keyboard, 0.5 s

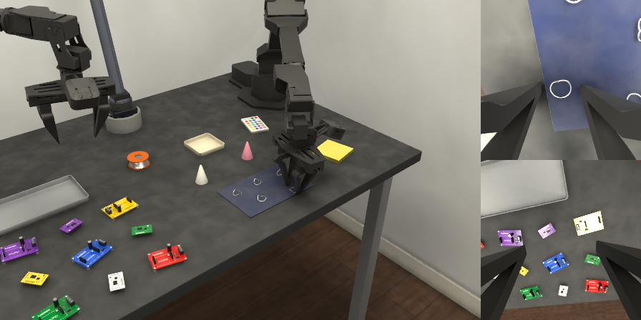R -313 433 792, -7 100 -2, 86 7 50, 66. L 118 609 874, 0 100 0, -46 1 89, 37. Camera 625, 0 53 85, 100 0 0

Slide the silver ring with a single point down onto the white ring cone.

L> a1 f1 w1 x18
